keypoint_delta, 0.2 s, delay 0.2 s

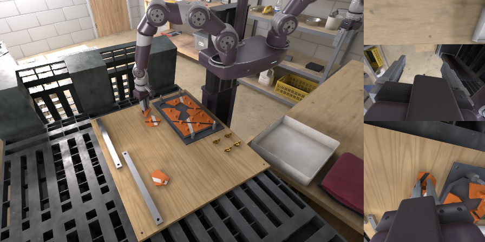R -210 717 954, -1 100 -1, 62 1 78, 15. L 872 465 1195, 0 100 0, -87 0 -50, 94. Base. Camera 1672, -1 65 76, 100 1 0

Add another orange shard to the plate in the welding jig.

R564500529526500509476499494 L500500500500500500500500500 B500500500
